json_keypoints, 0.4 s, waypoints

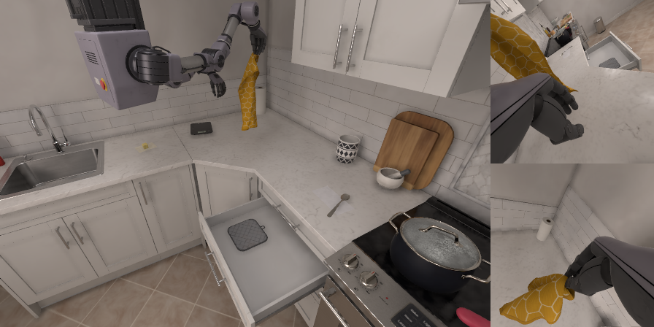R 714 -52 880, -2 6 -100, 96 30 0, 0, tips 14 43 124, 21 54 126, 5 48 126, -11 47 122, -28 49 109. L 635 234 605, 0 0 -100, 3 100 0, 27, tips 15 -26 125, 22 -67 125, 5 -68 125, -13 -68 122, -33 -69 109. Base. Camera -322 -1050 1052, 58 62 -53, 72 -69 -3
{"right": {"points": [716.6, -59.6, 1000.3, 704.8, -55.3, 880.5, 723.9, -49.4, 880.5], "thumb": [14.1, 43.4, 124.2], "index": [21.0, 54.4, 126.3], "middle": [5.0, 48.0, 125.9], "ring": [-10.7, 46.6, 121.5], "little": [-28.4, 48.6, 109.5]}, "left": {"points": [634.5, 234.4, 724.7, 635.4, 257.7, 604.7, 633.8, 211.0, 604.7], "thumb": [15.0, -25.8, 124.5], "index": [22.3, -67.2, 125.1], "middle": [5.0, -67.8, 125.0], "ring": [-12.6, -67.9, 121.7], "little": [-32.6, -68.6, 109.3]}, "base": [0.0, 0.0, 0.000]}

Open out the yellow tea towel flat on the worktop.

{"right": {"points": [716.6, -59.7, 1000.4, 704.8, -55.4, 880.6, 723.9, -49.4, 880.6], "thumb": [17.3, 63.8, 115.3], "index": [20.1, 40.1, 120.5], "middle": [5.0, 40.9, 122.1], "ring": [-11.2, 47.3, 121.5], "little": [-28.4, 48.9, 109.4]}, "left": {"points": [634.4, 234.4, 724.8, 635.4, 257.8, 604.8, 633.8, 210.8, 604.8], "thumb": [15.1, -25.6, 124.6], "index": [22.4, -67.1, 125.2], "middle": [5.0, -67.7, 125.0], "ring": [-12.7, -67.9, 121.8], "little": [-33.1, -69.1, 109.3]}, "base": [0.1, 0.1, 0.000]}
